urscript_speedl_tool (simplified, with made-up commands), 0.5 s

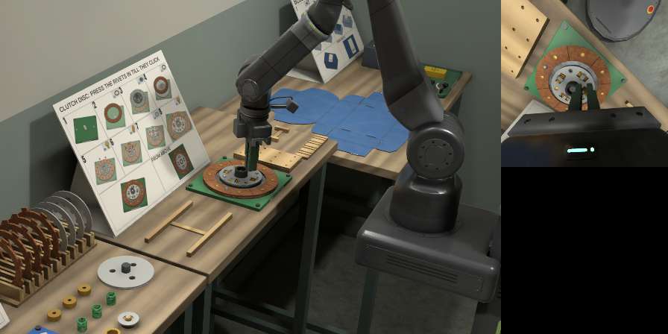R 64 871 1739, 0 100 0, 33 0 -94, 8. Base. Camera 939, 3 45 89, 100 -7 0

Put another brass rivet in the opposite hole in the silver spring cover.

speedl(in_tool([-0.018, 0.018, 0.030, 0.00, 0.00, 0.00]), a=5)
rq_move(255)
set_base([0.000, 0.000, 0.000])
